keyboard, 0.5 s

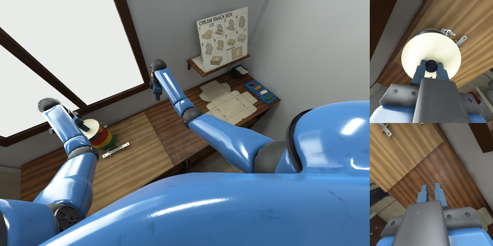R -177 617 547, -21 98 0, -6 -1 100, 20. L -619 677 347, 0 100 0, 88 0 -47, 30. Base. Camera 933, 0 87 49, 100 0 0

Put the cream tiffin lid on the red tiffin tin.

L> a3 w6 e1 x30
